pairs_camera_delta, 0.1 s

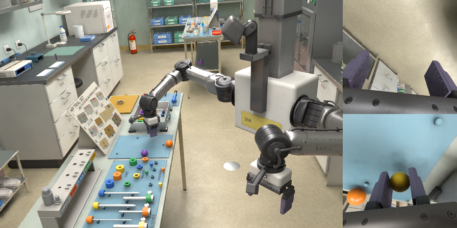R -104 101 1769, 8 91 42, -41 -35 84, 30. L 265 228 895, 8 91 42, -63 -28 73, 94. Base. Camera 864, -8 -91 -42

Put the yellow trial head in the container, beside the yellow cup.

R: position x=-5 y=-43 z=+16 rotation rx=+0.2 ry=+2.3 rz=+1.0 grip=-10 | L: position x=+0 y=+0 z=+0 | base forward=+0 left=+0 turn_left=+0.0
